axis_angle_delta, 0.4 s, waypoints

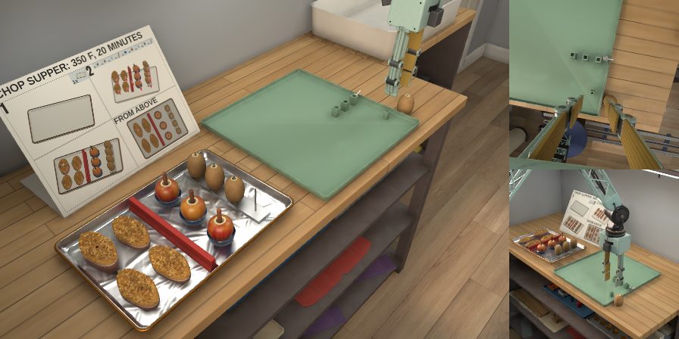R 696 -208 121, 0 2 -100, 6 -100 -2, 58. Camera 211 810 728, 54 -53 -65, -71 -71 -1

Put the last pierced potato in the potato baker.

position: -0.7 -5.4 -1.9; rotation: -0.98 0.15 -0.08 1.1
